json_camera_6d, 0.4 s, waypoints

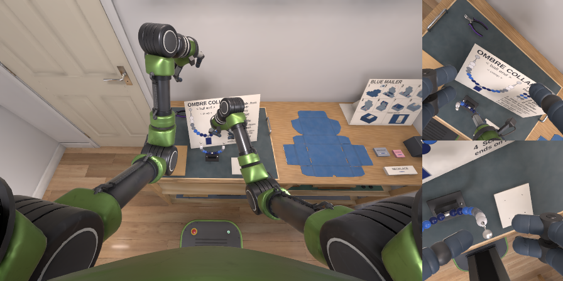R 71 -20 876, 25 50 83, 95 2 -31, 34, tips 0 -26 130, 12 25 131, -12 25 131. L -89 -270 663, -7 10 99, 82 -56 12, 72, tips 0 45 145, 12 -43 147, -12 -44 146. Base. Camera 1769, 0 -50 -87
{"right": {"position": [0.071, -0.020, 0.876], "rotation": [0.174, -0.863, 0.474, 0.951, 0.023, -0.308], "gripper": 0.034, "thumb": [0.000, -0.026, 0.130], "index": [0.012, 0.025, 0.131], "middle": [-0.012, 0.025, 0.131]}, "left": {"position": [-0.089, -0.270, 0.663], "rotation": [-0.571, -0.820, 0.042, 0.818, -0.564, 0.115], "gripper": 0.072, "thumb": [0.000, 0.045, 0.145], "index": [0.012, -0.043, 0.147], "middle": [-0.012, -0.044, 0.146]}, "base": [0.000, 0.000, 0.000]}

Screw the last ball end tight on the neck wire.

{"right": {"position": [0.136, -0.093, 0.860], "rotation": [0.314, -0.876, 0.368, 0.920, 0.184, -0.347], "gripper": 0.039, "thumb": [0.000, -0.029, 0.130], "index": [0.012, 0.028, 0.130], "middle": [-0.012, 0.028, 0.131]}, "left": {"position": [-0.088, -0.270, 0.664], "rotation": [-0.571, -0.820, 0.041, 0.818, -0.564, 0.116], "gripper": 0.072, "thumb": [0.000, 0.045, 0.145], "index": [0.012, -0.043, 0.147], "middle": [-0.012, -0.044, 0.146]}, "base": [0.000, 0.000, -0.001]}
